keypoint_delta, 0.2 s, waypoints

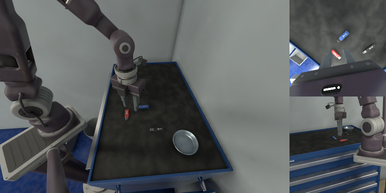R -59 371 290, 0 100 0, 90 0 -43, 42. Camera 426, 0 74 68, 100 0 0

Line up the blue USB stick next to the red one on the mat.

R516498508511500515489500484
